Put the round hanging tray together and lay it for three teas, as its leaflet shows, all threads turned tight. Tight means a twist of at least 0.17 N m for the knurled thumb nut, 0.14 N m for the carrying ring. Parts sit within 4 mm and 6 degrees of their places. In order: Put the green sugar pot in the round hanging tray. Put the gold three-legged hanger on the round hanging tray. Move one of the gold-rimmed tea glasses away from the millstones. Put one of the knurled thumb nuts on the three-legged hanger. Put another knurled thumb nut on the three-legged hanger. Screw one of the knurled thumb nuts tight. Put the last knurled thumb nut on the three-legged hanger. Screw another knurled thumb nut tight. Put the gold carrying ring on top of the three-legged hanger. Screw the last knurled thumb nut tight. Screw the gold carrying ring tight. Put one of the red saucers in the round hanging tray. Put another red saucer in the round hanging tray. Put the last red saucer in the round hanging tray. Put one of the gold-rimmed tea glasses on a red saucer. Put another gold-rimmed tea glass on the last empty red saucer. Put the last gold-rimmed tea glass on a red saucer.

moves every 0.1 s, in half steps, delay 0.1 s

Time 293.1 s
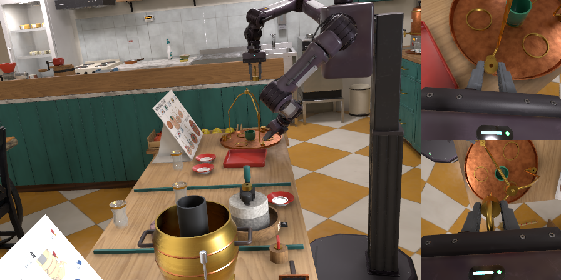C518 R545589746499600499401499513032e611503777 L552656711450571549570500571023e551583604

hold
hold
hold
hold
hold
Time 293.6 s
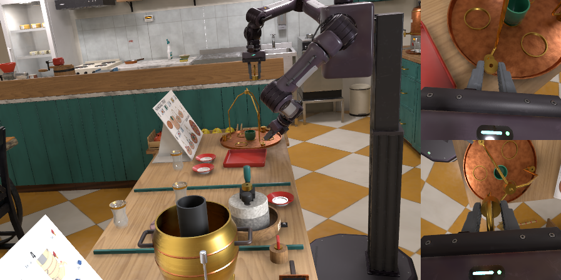C518 R545589746499600500401499513032e611503777 L552656711450571550570500571023e551583605

R501498496
hold
hold
hold
L499498499
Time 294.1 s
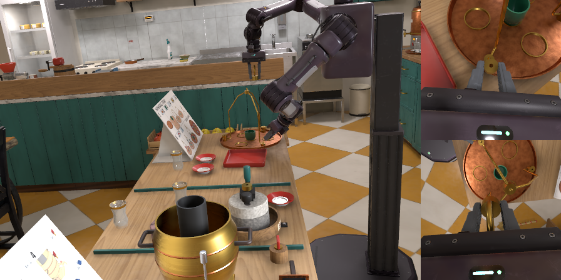C518 R545589746499600500401499513032e611503777 L552656711450571549570500571023e551583605

L496498502
L493500505
L493500505
L493498505
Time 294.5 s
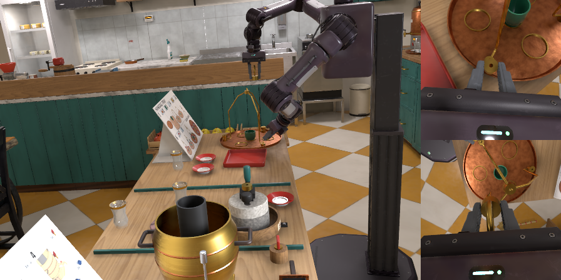C518 R545589746499600500401499513032e611503777 L551656712450571549570500571023e551584605

L493498505
L493500505
L493500505
L495500506
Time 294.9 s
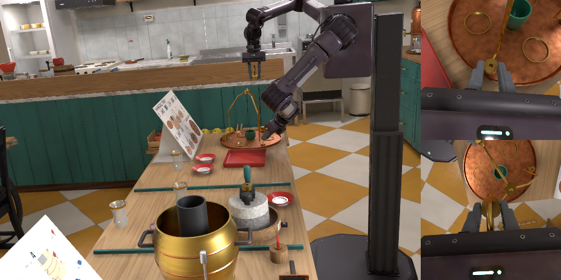C518 R545589746499600500401499513032e611503777 L549656713450571549570500571023e552584606

L496502504
L496504502
L499506499
L501508499
